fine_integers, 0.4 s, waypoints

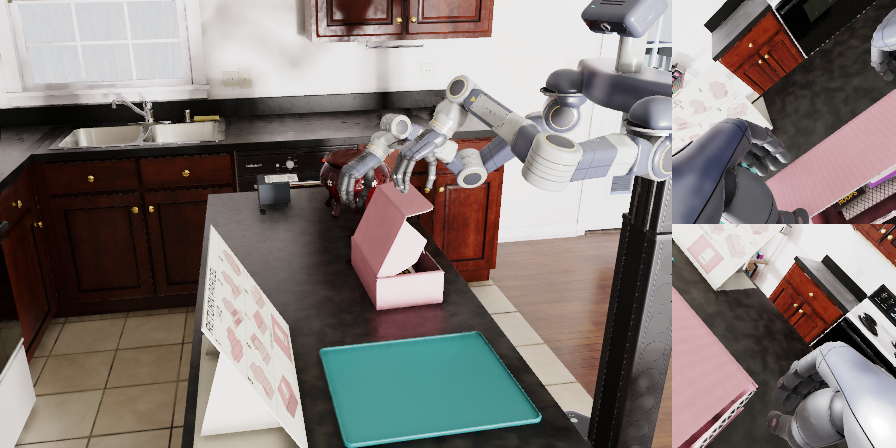R 668 -158 171, 13 8 -99, 89 42 15, 8, tips 15 36 124, 21 59 125, 4 58 125, -13 56 122, -27 58 109. L 554 42 281, -4 0 -100, -100 -6 4, 50, tips 15 -14 125, 21 -79 125, 4 -80 126, -12 -80 122, -28 -81 109. Base. Camera 904 1427 750, -10 -92 -37, -99 12 -2
66792,-15751,17112,16447,25905,2182,812,1538,3556,12445,2111,5914,12524,403,5822,12503,-1266,5643,12171,-2720,5817,10941,55443,4231,28086,22717,-21347,-501,5008,1514,-1443,12454,2081,-7944,12516,442,-7959,12569,-1224,-7977,12172,-2752,-8135,10949,0,0,0

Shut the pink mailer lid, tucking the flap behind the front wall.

69529,-8697,13606,10848,29004,1702,0,1542,4284,12451,2113,5132,12537,402,5067,12511,-1266,5144,12171,-2720,5318,10941,59590,-297,26720,21958,-20643,-1795,5033,1522,-1446,12452,2078,-7954,12514,446,-7967,12565,-1222,-7994,12173,-2758,-8152,10947,7,14,-3
